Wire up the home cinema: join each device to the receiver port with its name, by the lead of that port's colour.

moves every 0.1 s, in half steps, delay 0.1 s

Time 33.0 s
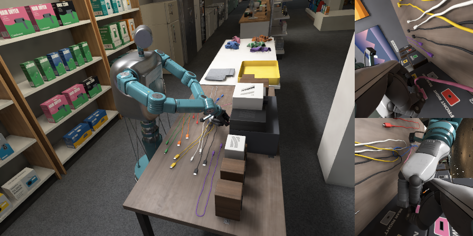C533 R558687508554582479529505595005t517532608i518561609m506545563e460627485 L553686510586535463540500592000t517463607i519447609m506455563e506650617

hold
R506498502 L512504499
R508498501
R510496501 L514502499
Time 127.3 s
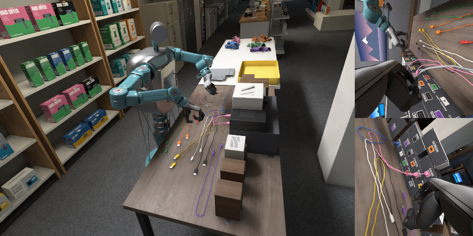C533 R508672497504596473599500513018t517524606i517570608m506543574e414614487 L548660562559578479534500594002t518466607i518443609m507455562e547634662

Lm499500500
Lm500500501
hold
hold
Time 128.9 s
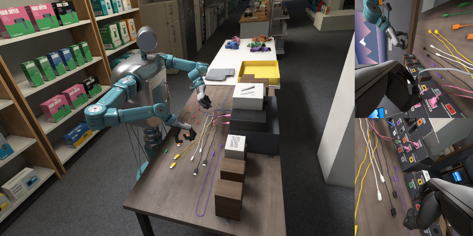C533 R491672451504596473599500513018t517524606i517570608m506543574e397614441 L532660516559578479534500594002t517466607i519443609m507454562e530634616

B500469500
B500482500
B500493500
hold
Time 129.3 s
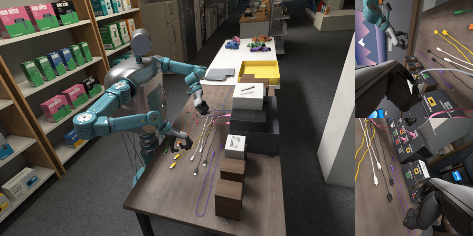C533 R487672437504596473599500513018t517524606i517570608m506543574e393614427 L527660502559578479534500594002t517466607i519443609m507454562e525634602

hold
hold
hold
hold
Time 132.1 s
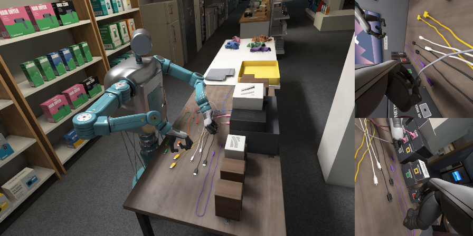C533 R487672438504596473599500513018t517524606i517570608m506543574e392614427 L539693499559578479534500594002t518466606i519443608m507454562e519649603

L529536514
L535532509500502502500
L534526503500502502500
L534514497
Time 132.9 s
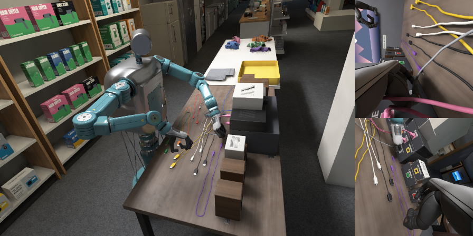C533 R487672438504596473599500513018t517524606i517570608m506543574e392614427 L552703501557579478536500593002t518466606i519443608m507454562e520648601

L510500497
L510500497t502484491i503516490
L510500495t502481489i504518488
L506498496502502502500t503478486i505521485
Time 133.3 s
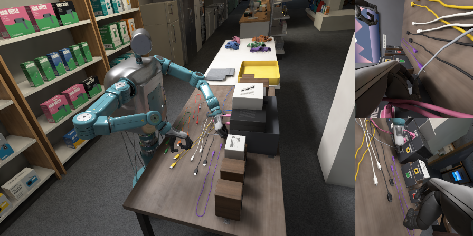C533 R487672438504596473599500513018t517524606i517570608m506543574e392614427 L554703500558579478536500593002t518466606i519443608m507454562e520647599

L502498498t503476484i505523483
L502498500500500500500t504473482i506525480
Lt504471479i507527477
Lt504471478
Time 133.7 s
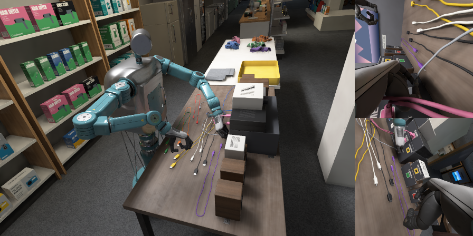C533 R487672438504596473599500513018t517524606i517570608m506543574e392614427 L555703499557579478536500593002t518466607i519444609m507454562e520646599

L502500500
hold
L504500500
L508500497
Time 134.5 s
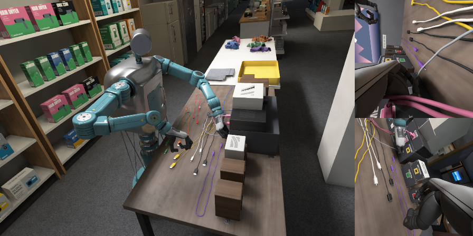C533 R487672438504596473599500513018t517524606i517570608m506543574e392614427 L556703499557579477536500593002t518465607i519443609m507454562e521645598

L516502497
L514504497
L514504497
hold
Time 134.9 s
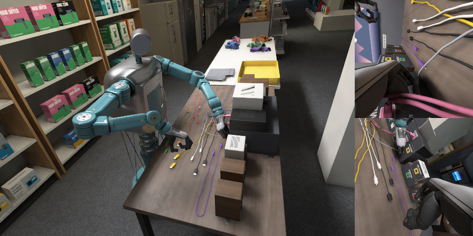C533 R486672438504596473599500513018t517524606i517570608m506543574e393614427 L557703499557579477536500593002t519465607i518443609m507454562e520644597

hold
L508504499
L502504502
L496504502
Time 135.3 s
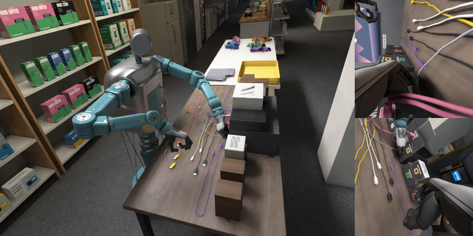C533 R486672438504596472599500513018t517524606i517570608m506543574e393614427 L557703499558579477536500593002t519465607i519443609m507454562e520644597

L492504505
hold
Lt503470477i507528476
hold
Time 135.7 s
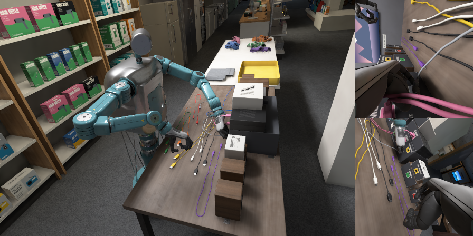C533 R487672438504596473599500513018t517524606i517570608m506543574e393614427 L557703499558579477536500593001t519465607i518443609m507454562e521645598

hold
Rt500502500i500498500 L492502503t504471477
Rt500504499i500496499 Lt502477484i505522483m500501503
Rt500501500i500498500 Lt501492494i502505493m500501506
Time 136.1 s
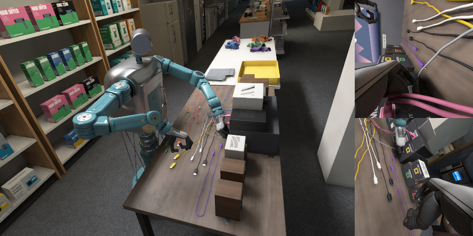C533 R487672438504596473599500513017t517524607i517570608m506543574e393614427 L556703499558579478536500593001t518465608i518443610m507454562e521645598

Rt501504499i501496499m500500499 Lt499506499i499493498m500502509
Rt501499500i500501500m500500501 Lt500508500i499490498m499500506
R498502500498502500500t500499500m500500501 L490496501t500510501i498490500m499500506
R498508496488508499500 L485480507t500507500i499495500
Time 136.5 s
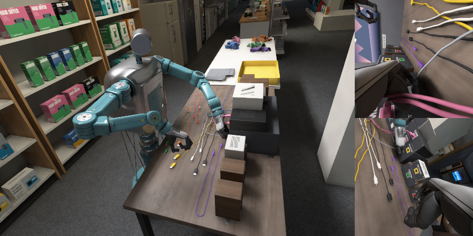C533 R487672438504596473599500513012t517528606i518566607m506543574e392614427 L556703499557579478536500593007t517469606i518438607m507456571e521645598

R497514492476518500500 L473458514500498502500i500499500m500500502
R497516492464526501500 L468428523500492504500i500501500m500500501
R497516492456530500500 L471404533502486504500
R497514492460528499500 L479390540502480506500i500501500
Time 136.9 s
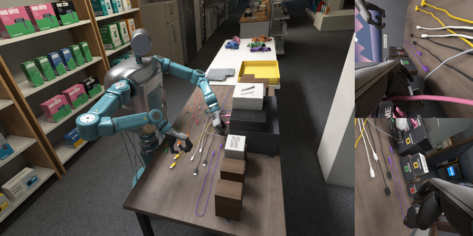C533 R486674436499590457600501501015t517526606i517568607m506543575e397616426 L551695502557580479534501594016t518475606i517433608m506456574e522644604

R497512492468522503500 L490388545503476508500t499499500
R500508494480512502500 L499396560503472510500e519448541
L504410578503470512500t499498500
L506432596503468512500t500498500
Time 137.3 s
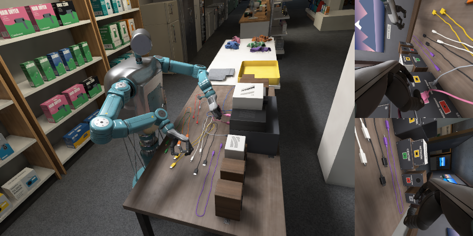C533 R485676433491578438599500485015t517526606i517568607m506543575e408621425 L548672513555583490517501598015t517474606i517433608m506456574e526635612

L505454610503466512500
L506476618501464512500
L506490622499464514500
L506498624499464514500
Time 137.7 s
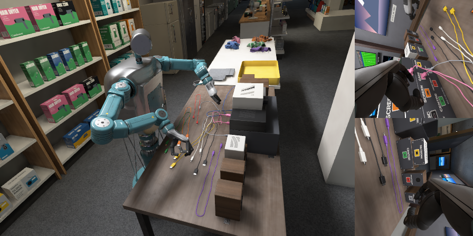C533 R485677433491578438599499485015t517526606i517568607m506543575e408621425 L548661536549587503493501600013t517473606i517433608m506456574e526630629

L506498624499464514500e466484597
L506500624499464512500e458478598
L504500624497464512500
L504500622497466512500
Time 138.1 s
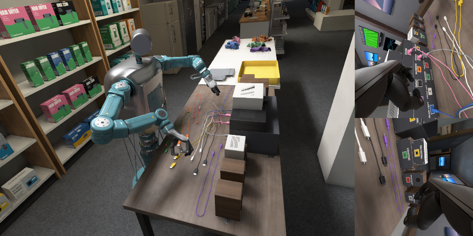C533 R485676433491578438599499485015t517526606i517568607m506543575e408621425 L549660562539591513467501594013t517472606i517433608m506456574e518627650

L506502622497468510500
L506508622497470510500
L506518620495472508500
L505534612495476506500
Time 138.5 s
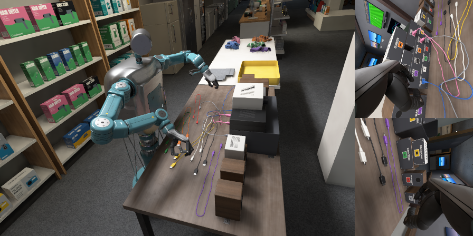C533 R485677433491578438599500485015t517526606i517568607m506543575e408621425 L549661589528594518445500584013t517472606i517433608m506456574e503621670

L504546598497480506500
L502546574498484504500
L502540548500490502500
L502524524500496502500
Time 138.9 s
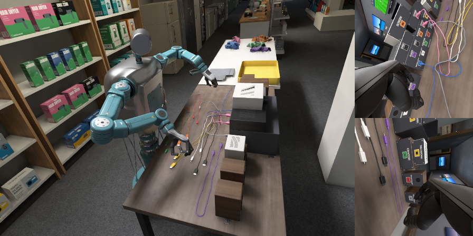C533 R485676433491578438599500485015t517526606i517568607m506543575e408621425 L549669610521596518433500574013t517472606i517433608m506456574e487615681

hold
hold
hold
hold
hold
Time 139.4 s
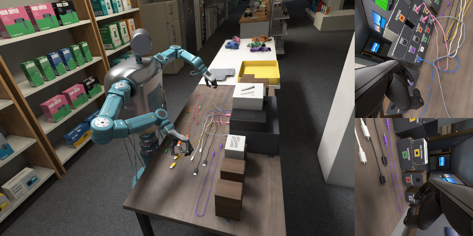C533 R485676433491578438599500485015t517526606i517568607m506543575e408621425 L549672613520596519431500573013t517472606i517433608m506456574e485614682

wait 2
B500502500
B499508500
L502500500 B498516500
B497524500
B496532500
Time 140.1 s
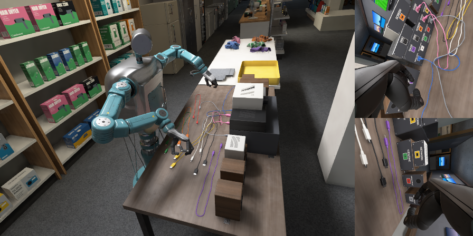C533 R486677436491578438599500485015t517526606i517568607m506543575e409621428 L550672616520596519432500573013t517472606i517433608m506456574e486614685

L500500502 B495540500
B494546500
B493552500
B493557500
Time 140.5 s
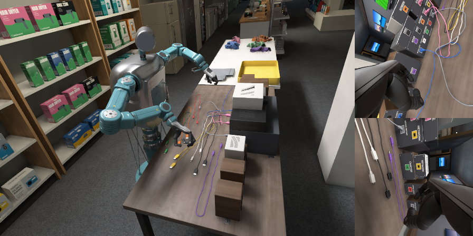C533 R490677453491578438599500485015t517526606i517568607m506543575e413621445 L554672633520596519431500573013t517472606i517433608m506456574e490614702

B492561501
B492564501
B492567500
B492569500
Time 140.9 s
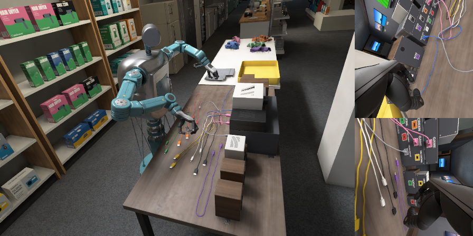C533 R496677480491578438599500485015t517526606i517568607m506543575e419621471 L560672659520596519431500573013t517472606i517433608m506456574e495614728

B491569500
B491568500
B492566500
B492564500
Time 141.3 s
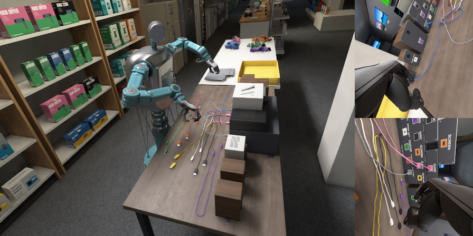C533 R503676510491578438599500485015t517526606i517568607m506543575e425621501 L566672690520596519431500573013t517472606i517433608m506456574e502614758

B492560501
B493556501
B494550500
B494544500
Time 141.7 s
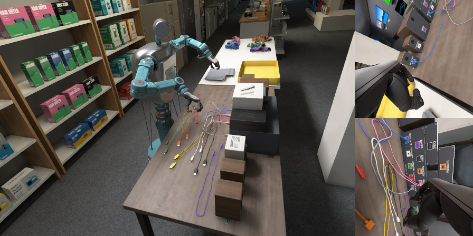C533 R509676537491578438599500486015t517526606i517568607m506543575e432621528 L572672717520596519431500573013t517472606i517433608m506456574e508614785

B495538500
B496531500
B497523500
B498514500
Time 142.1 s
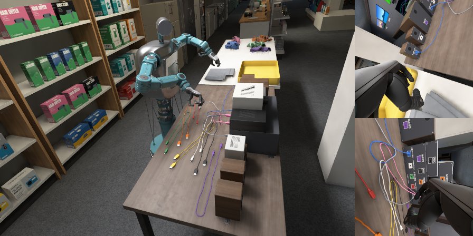C533 R513676554491578437599500486015t517526606i517568607m506543575e435621545 L576672734520596519431500573013t517472606i517433608m506456574e512614802

B500506500
hold
hold
hold
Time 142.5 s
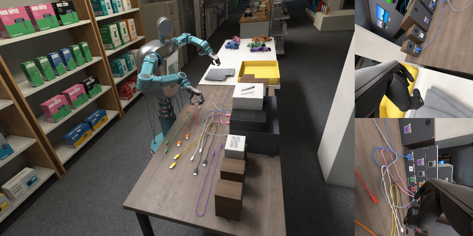C533 R514676557491578438599500486015t517526606i517568607m506543575e436621549 L577672737520596519431500573013t517472606i517433608m506456574e513614806

R500498502500502500500
R500500500
hold
hold
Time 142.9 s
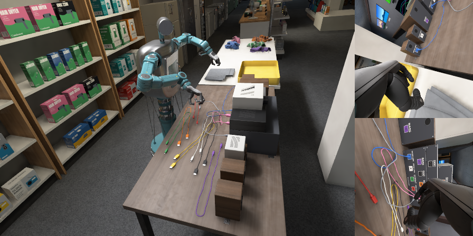C533 R514676557491578438599500485015t517526606i517568607m506543575e437621548 L577672737520596519431500573013t517472606i517433608m506456574e512614806

hold
R500526502
R500556502
R502582504
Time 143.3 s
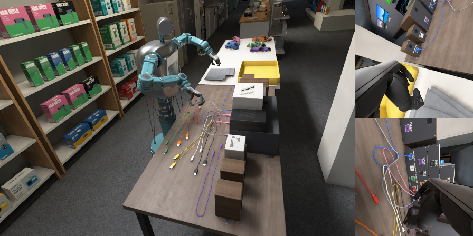C533 R514680557491578438599500485015t517526606i517568607m506543575e437622549 L577672737520596519431500573013t517472606i517433608m506456574e513614806

R500594504
R500582504
R500560504
R500532504
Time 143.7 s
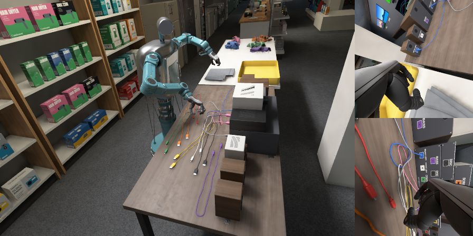C533 R514698558490578438599500485015t517526606i517568607m506543575e442629550 L577672737520596519431500573013t517472606i517433608m506456574e513614806

hold
hold
R500500498
hold
R500500500
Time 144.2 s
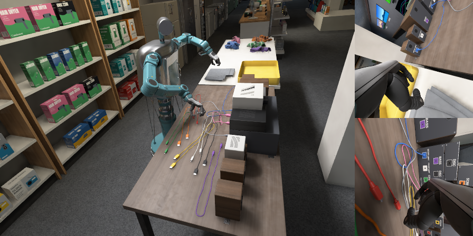C533 R514700558491578438599500485015t517526606i517568607m506543575e443631550 L577672737520596519431500573013t517472606i517433608m506456574e513614806

hold
hold
R496518494500496500500
R493536491500494500500
R493544491
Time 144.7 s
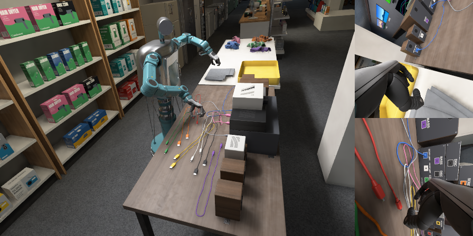C533 R513703558492578438599500486015t517526606i517568607m506543575e442631550 L577672737520596519431500573013t517472606i517433608m506456574e513614806

R496546494500496500500e508510503
R496540498
R498528500
R500516502
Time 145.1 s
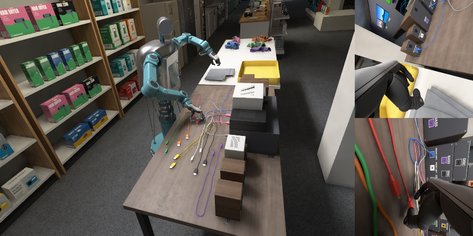C533 R512712556493577437599500489015t517526606i517568607m506543575e443633551 L577672737520596519431500573013t517472606i517433608m506456574e513614806

hold
R500500500
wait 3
R500500498t500505500i500496500
hold
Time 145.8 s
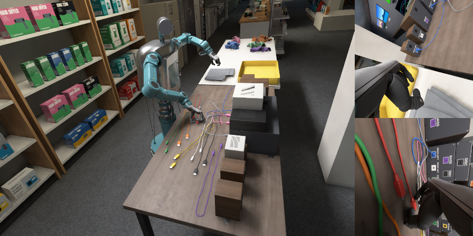C533 R512713557493578437599500489015t517526606i517568607m506543575e444634551 L577672737520596519431500573013t517472606i517433608m506456574e513614806

Rt501504500i501495500
Ri501495500
R500498500t500501500i500495500
Rt500502500i500495500
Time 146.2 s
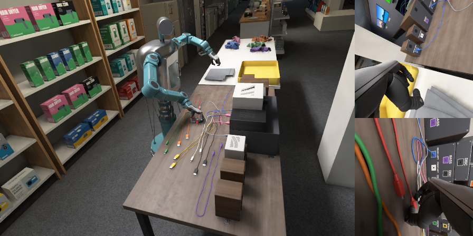C533 R512713556493578437599500489007t518531606i518562607m506543575e444634551 L577672737520596519431500573013t517472606i517433608m506456574e513614806

Rt500503500i500495500
R502494500t500503500i500495500
R502472500500498500500t500503500i500495500
R502446502500494500500t501504497i501496497m500500499
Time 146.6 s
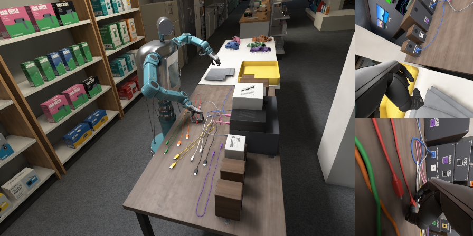C533 R512712556493578437599500489002t517533607i518557608m506543575e443634551 L577672737520596519431500573013t517472606i517433608m506456574e513614806

R505420510500482500500t502515491i503486490m500500497
R512404519500470500500t503524483i505479482
R521398530500460500500t504526482i506476480m500500497
R527402540500452502500t504528480i506474479m500500497
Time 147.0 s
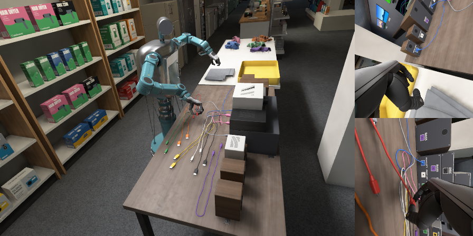C533 R515694559503578437600500505001t518534606i519557608m506543572e436626549 L577672737520596519431500573013t517472606i517433608m506456574e513614806

R534412547500448500500m500500497
R536422553500448500500m500500497
R539432557500448500500m500500497
R543438559500446500500
